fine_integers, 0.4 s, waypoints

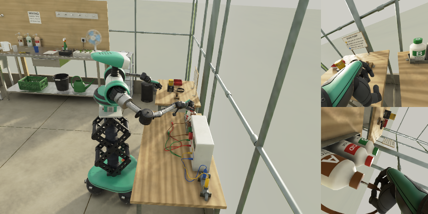R 704 -187 221, 91 -23 -35, 25 97 0, 2, tips 18 35 106, 19 58 108, 6 46 62, -10 44 55, -23 42 50. L 473 285 204, 28 -25 -93, -93 -30 -20, 14, tips 18 -26 106, 17 -67 108, 7 -43 74, -10 -40 66, -22 -39 59. Base. Camera -21 -1800 1111, 22 86 -45, 97 -22 5
70449,-18737,22089,2438,19201,-1663,226,1763,3452,10557,1854,5783,10760,633,4572,6183,-1033,4382,5532,-2252,4248,5041,47327,28523,20431,24288,-18442,5963,1391,1755,-2642,10640,1722,-6721,10758,661,-4346,7402,-985,-4010,6631,-2164,-3928,5899,0,0,0

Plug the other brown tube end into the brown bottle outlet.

70398,-18858,20981,2434,19200,-1667,33,1977,4970,9730,2194,4206,9736,634,4521,6238,-1042,4392,5531,-2166,4240,4957,47329,28515,20435,24289,-18443,5964,1387,1753,-2661,10630,1762,-6726,10808,659,-4346,7394,-986,-4014,6613,-2143,-3928,5911,0,-3,1
